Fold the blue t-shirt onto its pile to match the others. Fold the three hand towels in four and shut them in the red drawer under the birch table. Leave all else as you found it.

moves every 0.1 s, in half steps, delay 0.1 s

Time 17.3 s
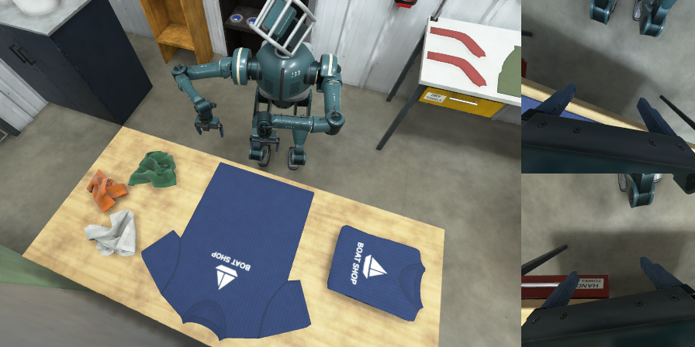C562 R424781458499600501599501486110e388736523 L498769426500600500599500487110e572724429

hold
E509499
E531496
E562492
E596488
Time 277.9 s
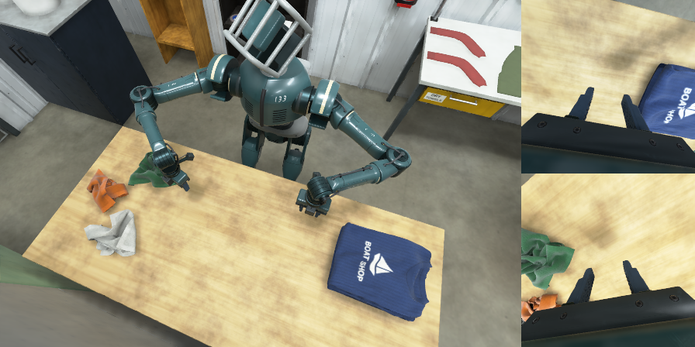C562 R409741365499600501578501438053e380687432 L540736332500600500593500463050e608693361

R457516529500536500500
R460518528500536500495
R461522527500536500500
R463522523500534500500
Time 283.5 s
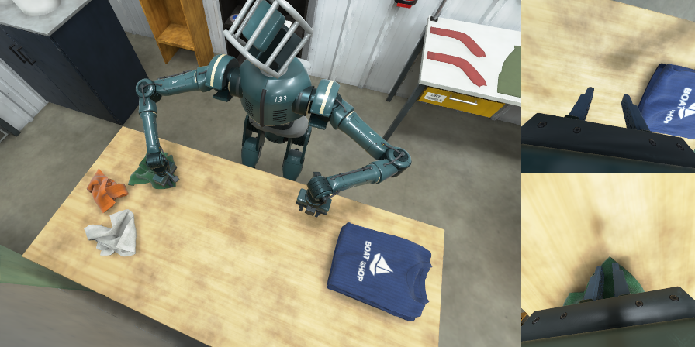C562 R383781386500600500460500408017e375698455 L540736332500600500593500463050e608693361

R498504499500500500492
R498506499500500500492
R500506500500500500495
R500504500
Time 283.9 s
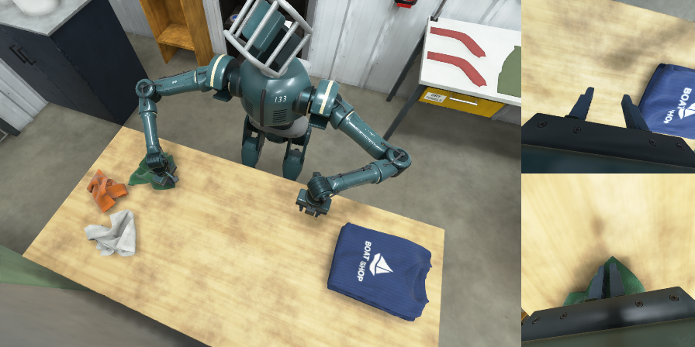C562 R383781386500600500460500408006e375698454 L540736332500600500593500463050e608693361

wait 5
R497506501
hold
hold
hold
hold
R500504500
hold
hold
hold
R497506501
hold
hold
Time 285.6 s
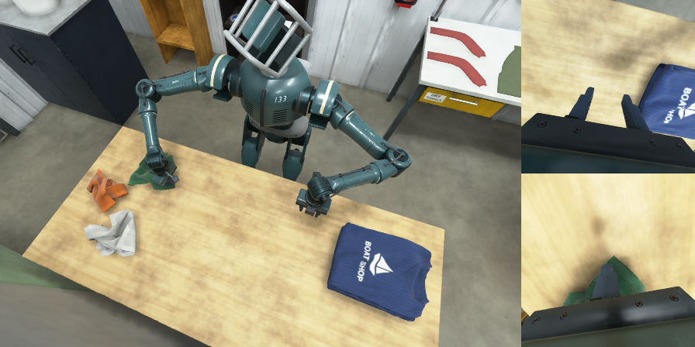C562 R383781386500600500460500408000e375698454 L540736332500600500593500463050e608693361

hold
hold
hold
hold
R500504500
hold
hold
R499506502
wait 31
R500494500
R500484500
R498476499
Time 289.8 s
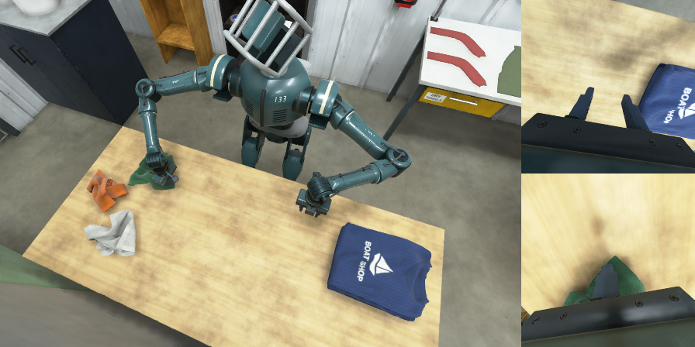C562 R383780386500600500460500408000e375698455 L540736332500600500593500463050e608693361

R498468499498498499507
R500472500498484499500
R500480500500472500509
R501484498500466500500
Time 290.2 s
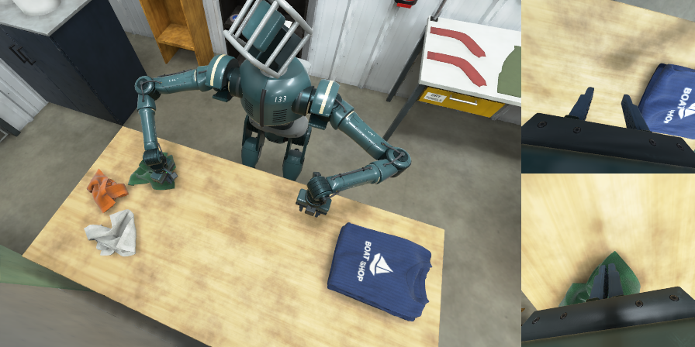C562 R383775386500600500467500406008e374697457 L540736332500600500593500463050e608693361

R501484498500464500505
R501486498500462500500
R499488497500464500505
R498490499500464500500
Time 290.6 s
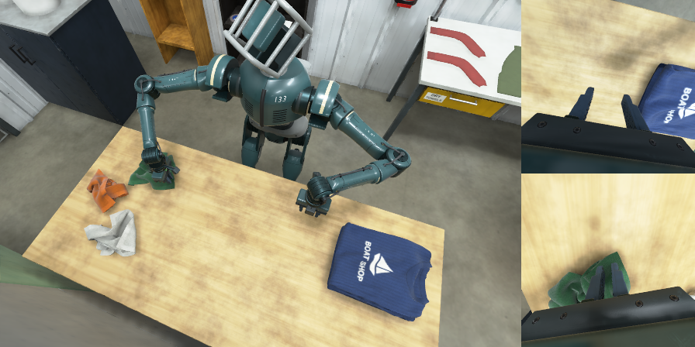C562 R383771385500600500493500400018e374696457 L540736332500600500593500463050e608693361

R500490500500464500504
R500490500500464500500
R500490500500464500505
R500492500500464500500
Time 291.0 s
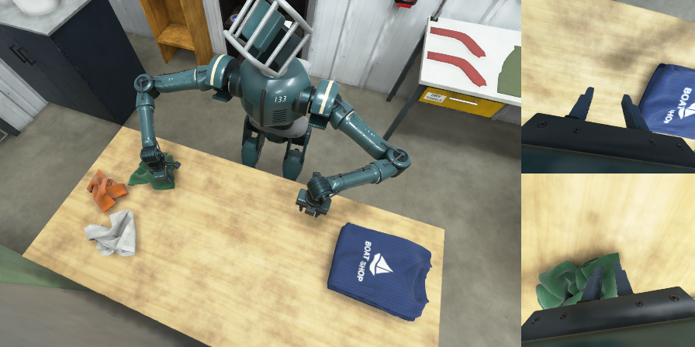C562 R383769385501600500520500402027e374695457 L540736332500600500593500463050e608693361

R500492500500464500505
R498492499500464500500
R499492497502464501504
R501494498502464501500
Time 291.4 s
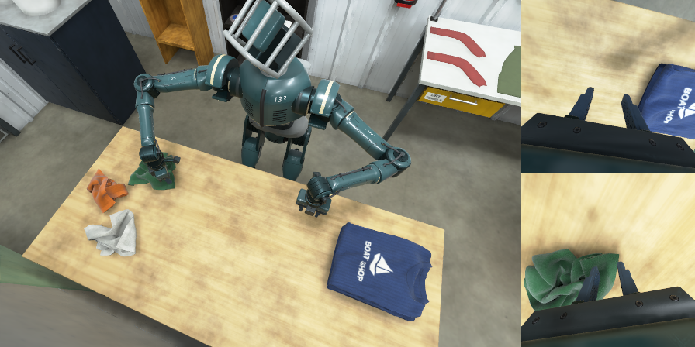C562 R383767385501600500545499411036e374695458 L540736332500600500593500463050e608693361

R501496498500464500505
R500496500500466500500
R498496499500466500504e499492497
R498496499500464500500
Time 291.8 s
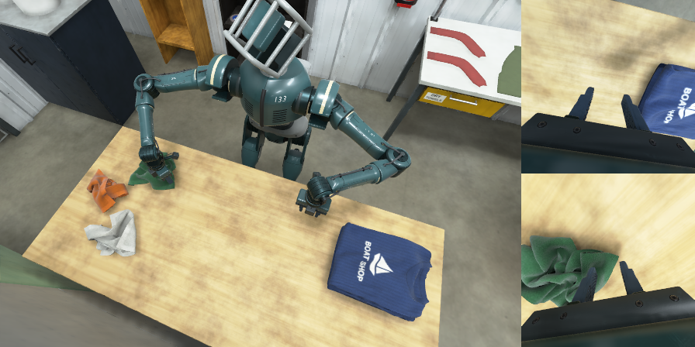C562 R383766385500600500566500425045e374695457 L540736332500600500593500463050e608693361

R498498499500464500505
R500498500500464500500
R500498500500464500503
R500498500500466500500
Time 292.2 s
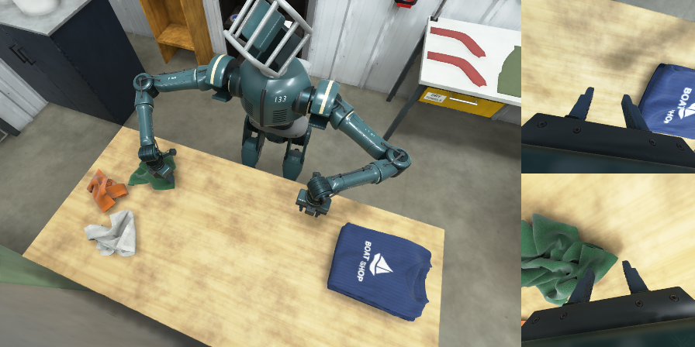C562 R383766385501600500584500446054e374693457 L540736332500600500593500463050e608693361

R500500500500472500500
R500500500500480500500
R500500500500486500500
R500500500500492500500
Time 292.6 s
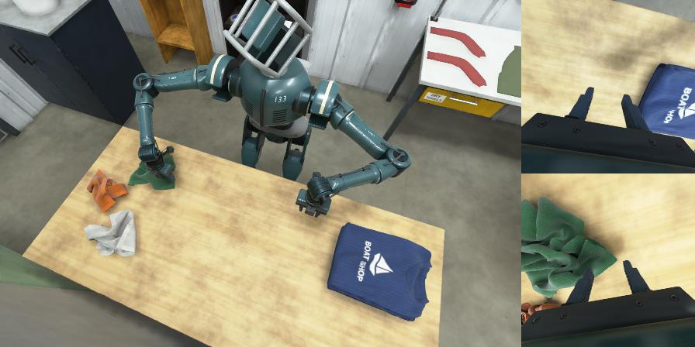C562 R383766385501600500593500462054e374694457 L540736332500600500593500463050e608693361

hold
hold
R495504497500498500500
R490506493499492502500
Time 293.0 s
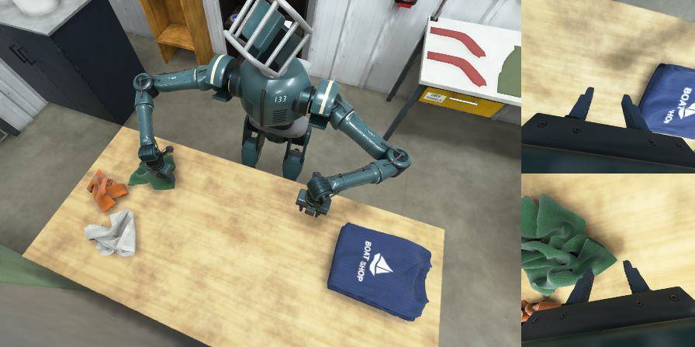C562 R383766385501600500594500465054e374694457 L540736332500600500593500463050e608693361

R485510490499486502500
R482514488500482500496
R482520488500478500500
R483526489500476500497
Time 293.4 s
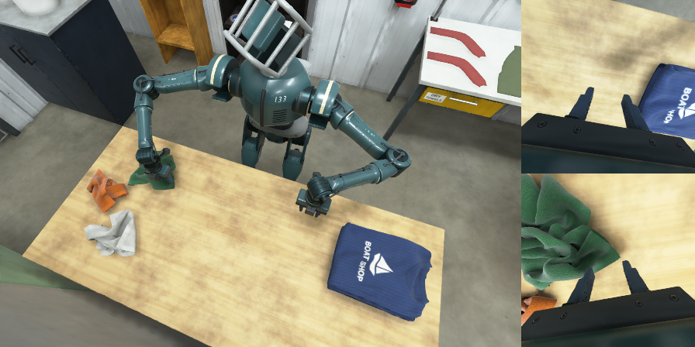C562 R380768382500600500597500475050e374694455 L540736332500600500593500463050e608693361

R488530492499478502500
R495530497499482502500
R497530501
R499528502
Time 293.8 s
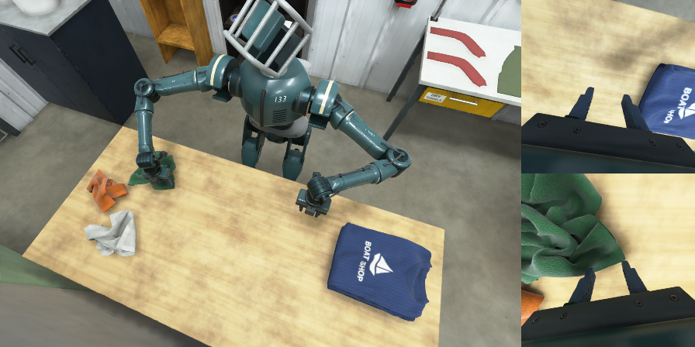C562 R378774381500600499599500489049e375696453 L540736332500600500593500463050e608693361

R500522500500500500500
R501516498
R500510500
hold
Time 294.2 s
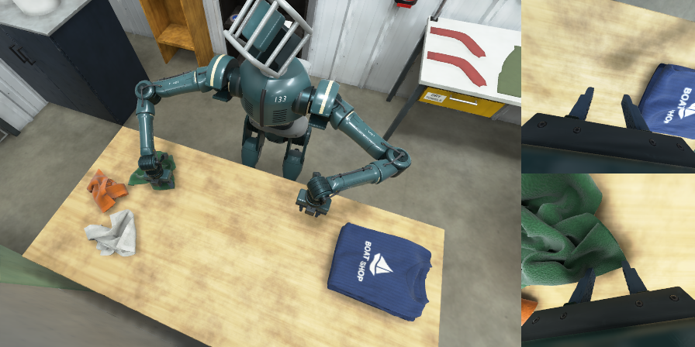C562 R378779381500600500599500490049e375698452 L540736332500600500593500463050e608693361

R500500500
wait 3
R500500500
R500504500
R500506500
R500506500
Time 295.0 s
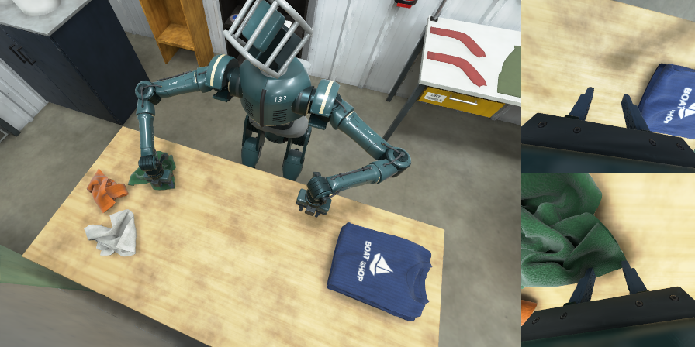C562 R378779381500600500599500489049e375698452 L540736332500600500593500463050e608693361

R500506500
R500506500
R500506500
R500506500
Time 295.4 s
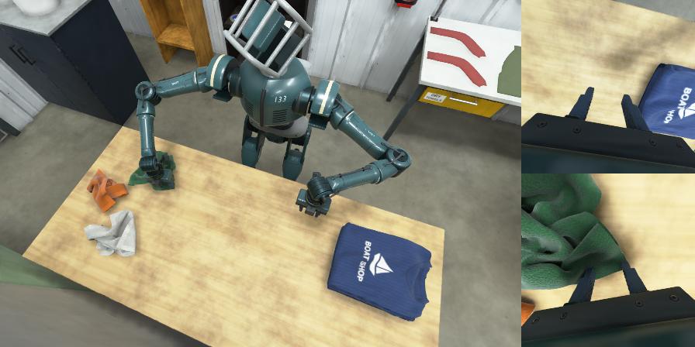C562 R378780381500600499599500489049e375699451 L540736332500600500593500463050e608693361

R499506502
R499506502
R500506500
R500506500
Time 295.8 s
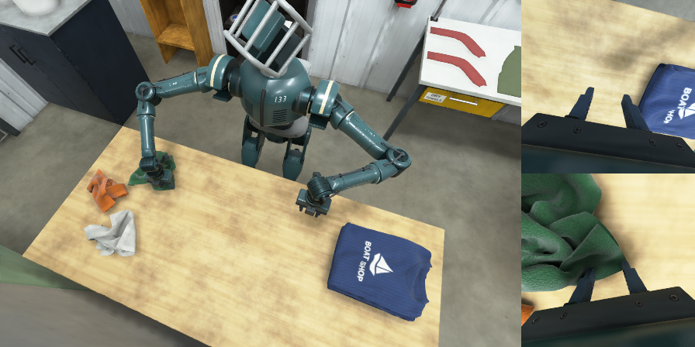C562 R377781381500600499599500489049e375699451 L540736332500600500593500463050e608693361

hold
hold
hold
R500506500
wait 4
R499506502500500500492
hold
R496506502501500498490
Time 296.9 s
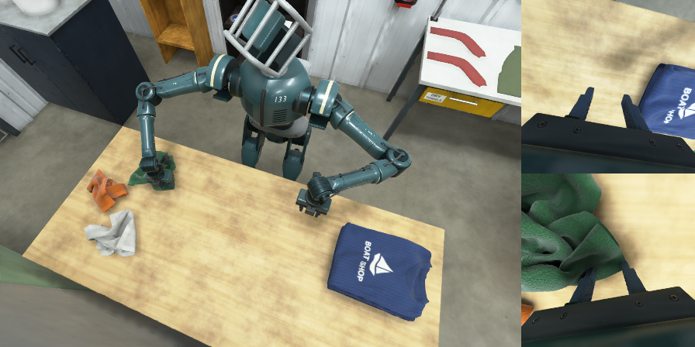C562 R377782381499600499599501489042e375699451 L540736332500600500593500463050e608693361

R496506502
R494506501500500500492
R494506501
R496506502500500500494
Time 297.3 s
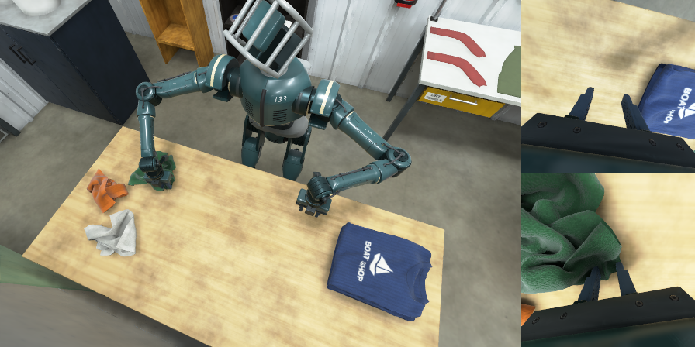C562 R376782381499600500599501489029e375699451 L540736332500600500593500463050e608693361

R496506502
R496508502501500498494
R494508501
R494506501500500500491
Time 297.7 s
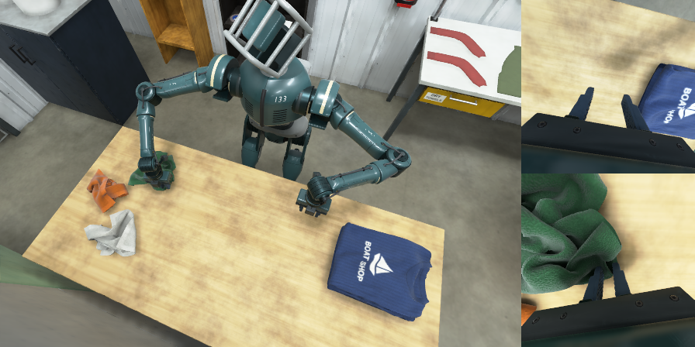C562 R376782381500600500599500489018e375699451 L540736332500600500593500463050e608693361

R493506503500500500491
R496508502500500500495
R496506502
hold
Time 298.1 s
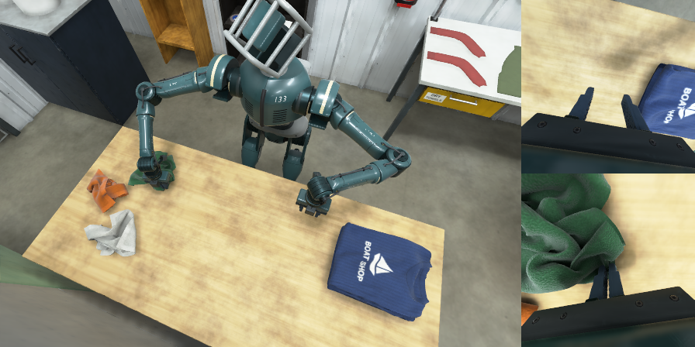C562 R375782381499600499599501489005e375699451 L540736332500600500593500463050e608693361

R499508502
hold
R499506502
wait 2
R500490500
R499478502501502498500
R500458500501506498500
R504438498500506500500
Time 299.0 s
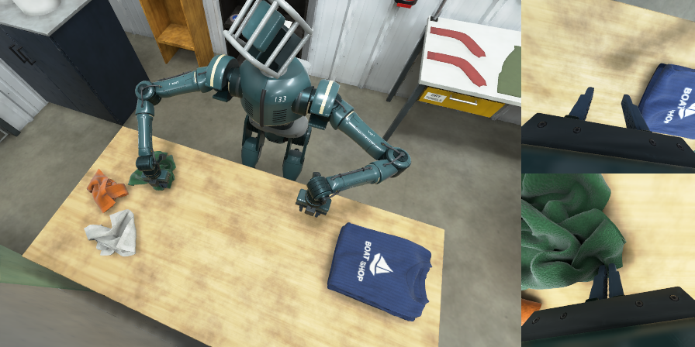C562 R374779382500600500599500488005e375699452 L540736332500600500593500463050e608693361

R506422494500508500500
R506416494501510498500
R509416494499512497500
R513416494499512497500
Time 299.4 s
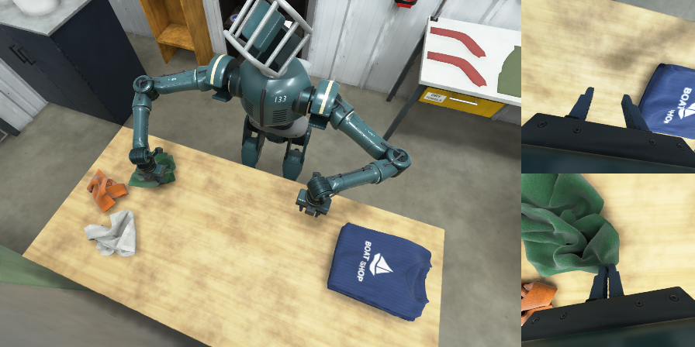C562 R376762381501600500598499482005e374694454 L540736332500600500593500463050e608693361

R517416492498514496500
R521418487495516497500
R527418484493518496500
R533418483496518495500
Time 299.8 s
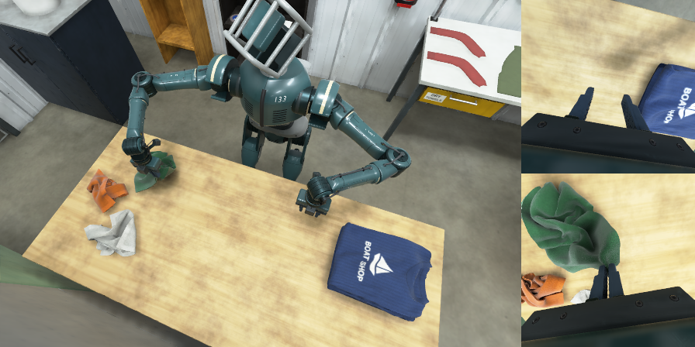C562 R380744379503600497596497472005e374690455 L540736332500600500593500463050e608693361

R538418482496518495490e503474485
R540420479496516495500e502474482
R543422478494516494500e503474481
R544422477494518494500
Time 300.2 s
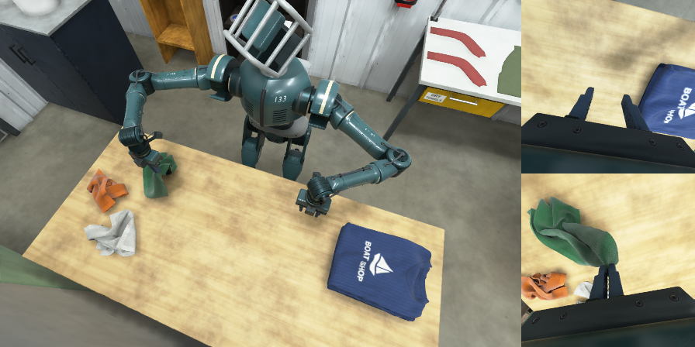C562 R388727375506600493592492461005e374685453 L540736332500600500593500463050e608693361

R546422478496518495500
R546422478496516495500
R547422476493516496500
R547424476494518494500
